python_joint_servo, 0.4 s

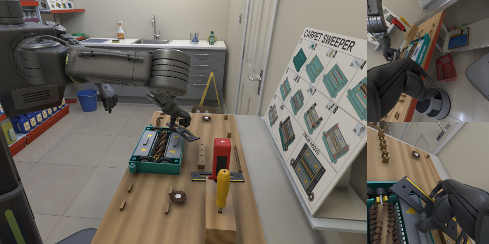R joints 92 54 -122 118 33 -59 95, 497 -216 91, 0 -1 -100, 99 -10 0, 26, tips 14 13 91, 13 67 92, 5 38 54, -8 35 47, -18 35 43. L joints 95 57 -123 130 89 -31 -25, 338 107 113, -1 0 -100, 0 100 0, 12, tips 13 -22 104, 13 -57 105, 5 -37 63, -8 -34 55, -18 -33 50. Torso joints 817. Base. Camera -52 -872 548, 59 68 -44, 76 -65 1
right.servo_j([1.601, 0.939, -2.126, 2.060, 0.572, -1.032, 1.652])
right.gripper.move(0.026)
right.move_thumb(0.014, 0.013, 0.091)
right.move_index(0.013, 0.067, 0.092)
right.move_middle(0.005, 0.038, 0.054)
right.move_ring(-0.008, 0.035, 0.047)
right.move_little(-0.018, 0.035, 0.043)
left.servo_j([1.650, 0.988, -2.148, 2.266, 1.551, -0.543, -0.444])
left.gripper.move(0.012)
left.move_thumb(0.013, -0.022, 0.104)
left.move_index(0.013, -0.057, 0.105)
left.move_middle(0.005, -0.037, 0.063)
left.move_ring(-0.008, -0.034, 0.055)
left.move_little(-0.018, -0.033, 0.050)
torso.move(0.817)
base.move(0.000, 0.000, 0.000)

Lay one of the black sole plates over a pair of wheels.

right.servo_j([1.617, 1.228, -2.181, 2.254, 0.515, -0.808, 1.268])
right.gripper.move(0.011)
right.move_thumb(0.014, 0.025, 0.088)
right.move_index(0.015, 0.055, 0.088)
right.move_ring(-0.008, 0.036, 0.047)
right.move_little(-0.018, 0.035, 0.044)
left.servo_j([1.648, 0.987, -2.149, 2.264, 1.548, -0.541, -0.443])
left.gripper.move(0.011)
left.move_thumb(0.013, -0.023, 0.104)
left.move_index(0.012, -0.057, 0.105)
torso.move(0.818)
base.move(0.000, 0.000, 0.001)
